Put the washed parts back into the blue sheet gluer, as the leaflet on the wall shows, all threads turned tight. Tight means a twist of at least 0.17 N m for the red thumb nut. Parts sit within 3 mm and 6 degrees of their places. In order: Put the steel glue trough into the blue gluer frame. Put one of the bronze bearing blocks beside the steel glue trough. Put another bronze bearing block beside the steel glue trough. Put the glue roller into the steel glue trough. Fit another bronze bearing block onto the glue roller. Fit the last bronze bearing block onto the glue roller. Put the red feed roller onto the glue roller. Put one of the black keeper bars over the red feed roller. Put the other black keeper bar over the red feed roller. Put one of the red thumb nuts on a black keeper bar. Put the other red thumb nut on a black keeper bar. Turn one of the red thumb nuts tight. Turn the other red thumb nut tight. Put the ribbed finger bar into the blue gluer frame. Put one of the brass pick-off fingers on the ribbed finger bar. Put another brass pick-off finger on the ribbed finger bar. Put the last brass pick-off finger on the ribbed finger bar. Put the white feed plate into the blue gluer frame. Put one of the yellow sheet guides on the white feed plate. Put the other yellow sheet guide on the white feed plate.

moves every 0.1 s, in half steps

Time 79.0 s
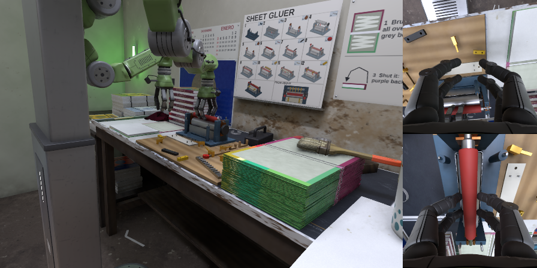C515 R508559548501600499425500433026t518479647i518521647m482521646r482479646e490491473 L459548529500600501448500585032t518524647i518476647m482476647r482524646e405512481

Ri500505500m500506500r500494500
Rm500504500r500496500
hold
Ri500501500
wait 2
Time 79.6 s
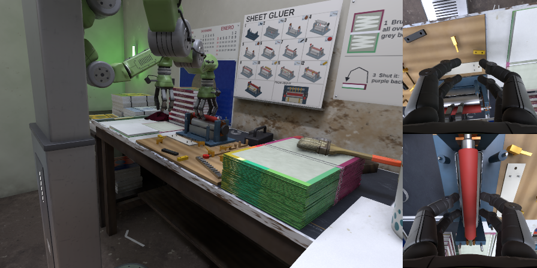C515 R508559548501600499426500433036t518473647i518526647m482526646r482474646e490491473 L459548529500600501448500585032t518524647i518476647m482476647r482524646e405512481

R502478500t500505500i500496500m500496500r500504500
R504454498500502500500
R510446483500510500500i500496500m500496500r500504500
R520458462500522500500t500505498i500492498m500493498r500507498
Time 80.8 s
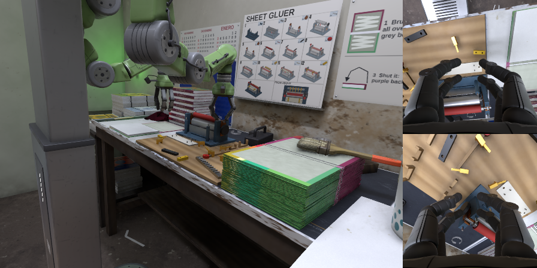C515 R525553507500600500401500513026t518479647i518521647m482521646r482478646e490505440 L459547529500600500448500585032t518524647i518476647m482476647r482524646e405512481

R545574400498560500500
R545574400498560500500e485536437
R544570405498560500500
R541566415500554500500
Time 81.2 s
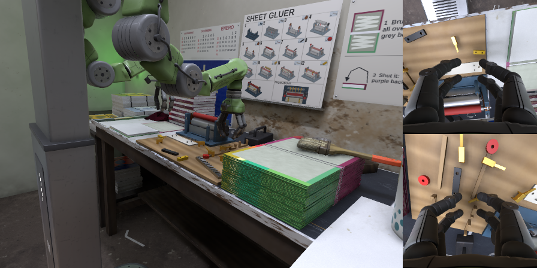C515 R534567487500600500415500553026t518479647i518521647m482521646r482478646e488513427 L459548529500600500448500585032t518524647i518476647m482476647r482524646e405512481

R528560441500536500500
R515550470500518500500
R507528491
R506512499
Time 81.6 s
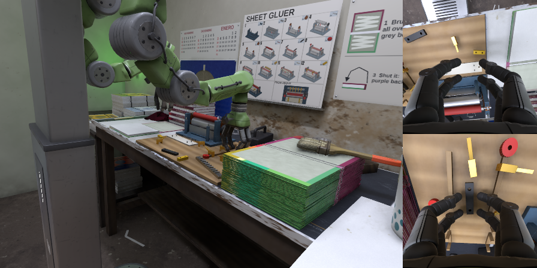C515 R537577479499600500426499567026t518479647i518521647m482521646r482478646e486517423 L459548529500600501448500585032t518524647i518476647m482476647r482524646e405512481

hold
R502502500
hold
hold
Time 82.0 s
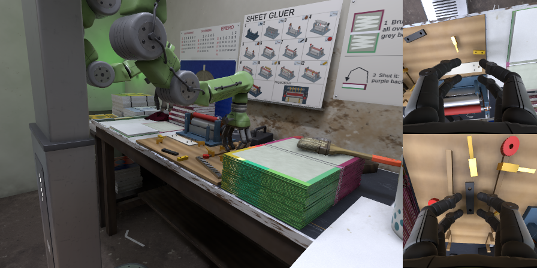C515 R538577479500600500426500567026t518479647i518521647m482521646r482478646e486517423 L459548529500600501448500585032t518524647i518476647m482476647r482524646e405512481

hold
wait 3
R504504502
hold
hold
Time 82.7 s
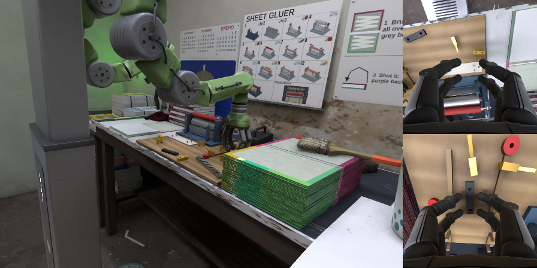C515 R538577479500600500426500567026t518479647i518521647m482521646r482478646e486517423 L459548529500600501448500585032t518524647i518476647m482476647r482524646e405512481

hold
R502514500500502500500
R502524500
R502528500
R502524500
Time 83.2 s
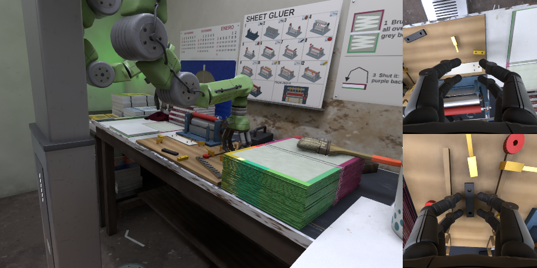C515 R538581479500600500427500568026t518479647i518521647m482521646r482478646e486518423 L459548529500600501448500585032t518524647i518476647m482476647r482524646e405512481

R502516500500500498500
R502508500
hold
hold
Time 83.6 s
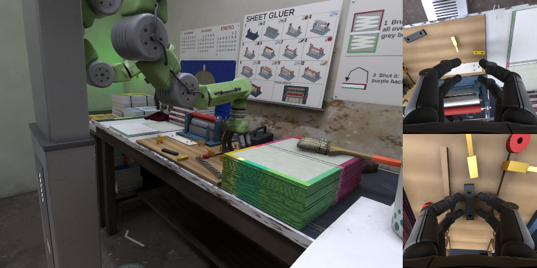C515 R538583479501600500427501568026t518479647i518521647m482521646r482478646e486519423 L459548529500600501448500585032t518524647i518476647m482476647r482524646e405512481

Rt500505500i500495500m500496500r500504500
hold
Rt500505500m500495500
Rt500505500i500494500m500495500r500504500
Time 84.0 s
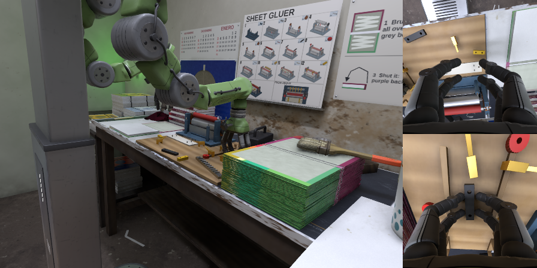C515 R538583480501600500427500568019t518484647i518519647m482517646r482482646e486519423 L459548529500600501448500585032t518524647i518476647m482476647r482524646e405512481

Rt500505500i500494500m500495500r500504500
Rt500506500m500495501
Rt500501500i500498499m500499500r500500501
Rt500506497i500490496m500492496r500507497
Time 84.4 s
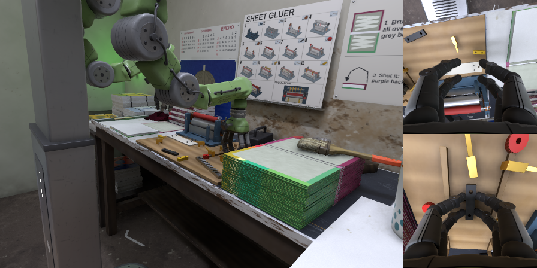C515 R538582480500600500427500568016t518486647i518518647m482515647r482483647e486519423 L459548529500600501448500585032t518524647i518476647m482476647r482524646e405512481

Rt500510495i500482493m500484493r500515494
Rt500514493i500478490m500480490r500521490
Rm500481491r500519492
Ri500479491
Ri500480492
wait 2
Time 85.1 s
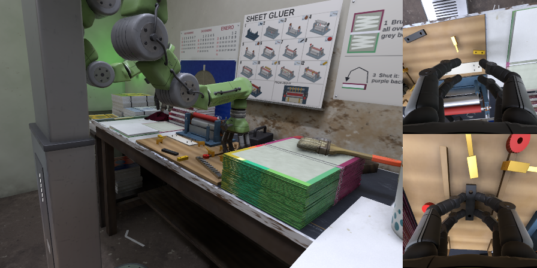C515 R538583479501600500427500568012t519488646i518516646m482514646r482485646e486519423 L459548529500600501448500585032t518524647i518476647m482476647r482524646e405512481

R502488500
R502472500
R501450510
R498434522500502500500
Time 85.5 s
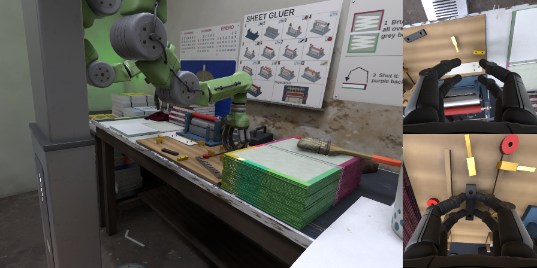C515 R537576480501600500427501568012t519488646i518516646m482514646r482485646e486518423 L459548529500600501448500585032t518524647i518476647m482476647r482524646e405512481

R490426555
R483426584
R480424605500502500500
R478424609
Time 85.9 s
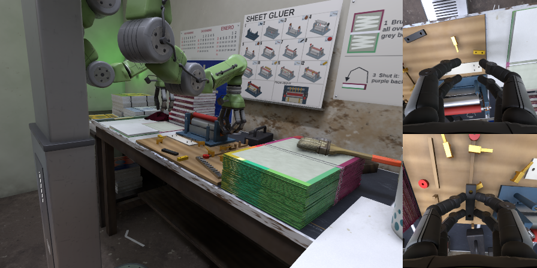C515 R533560498501600500428501569012t519488646i518516646m482514646r482485646e490512433 L459548529500600501448499585032t518524647i518476647m482476647r482524646e405512481

R476424609500504502500
R478428605
R479444601
R480466591502502500500
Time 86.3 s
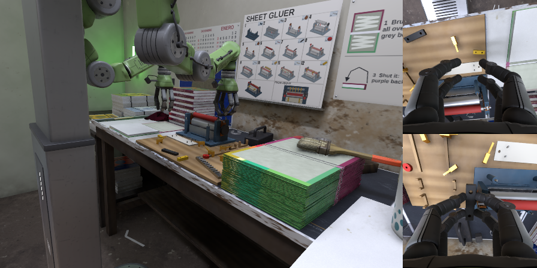C515 R528547519501600499429501570012t519488646i518516646m482514646r482485646e495502450 L459548529500600501448499585032t518524647i518476647m482476647r482524646e405512481

R487496564
R494514539
R500518514
L504500498
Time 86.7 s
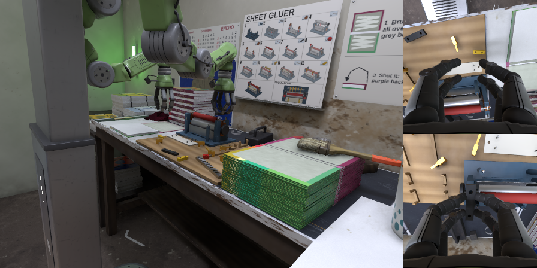C515 R527548527501600500429501571012t519488646i518516646m482514646r482485646e495499457 L459548529500600501448500585032t518524647i518476647m482476647r482524646e405512481

hold
R504502498
hold
hold
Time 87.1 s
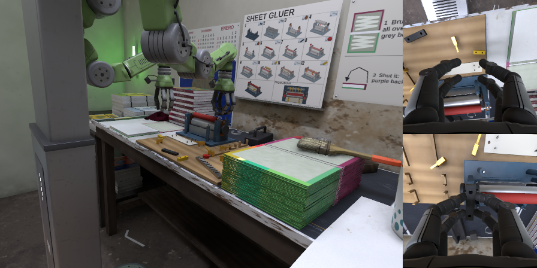C515 R527548526501600500429501571012t519488646i518516646m482514646r482485646e495500457 L459547529500600501448500585032t518524647i518476647m482476647r482524646e405512481

hold
hold
hold
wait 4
R504508500500500502500
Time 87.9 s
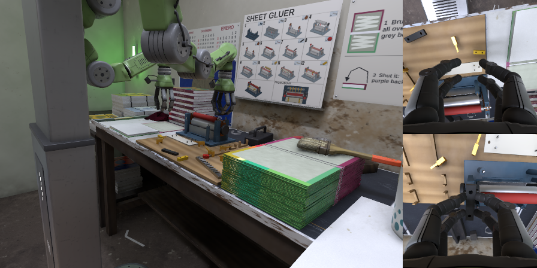C515 R527548526501600500429501571012t519488646i518516646m482514646r482485646e495500457 L459548529500600501448500585032t518524647i518476647m482476647r482524646e405512481

R504514498502498504500
R504520498
R502522500
R502524500
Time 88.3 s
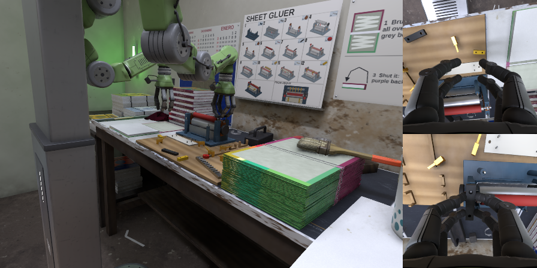C515 R527552526499600501429499570012t519488646i518516646m482514646r482485646e496502456 L459547529500600501448500585032t518524647i518476647m482476647r482524646e405512481

R502522500
R504514500
hold
R502502500
